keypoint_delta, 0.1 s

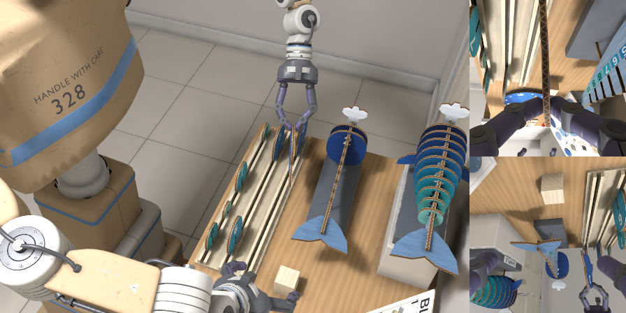R 58 799 459, 40 67 62, -84 -1 55, 89, tips 0 -53 146, 0 53 146. L 140 811 871, -6 74 -66, 100 0 -10, 0, tips 0 8 145, 0 -9 146. Base. Camera 1007, 0 73 69, 100 0 0

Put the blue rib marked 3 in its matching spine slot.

R500500500497499502505499497t500500500i500500500 L493476500519499503527499497t500488495i500518491 B500500500
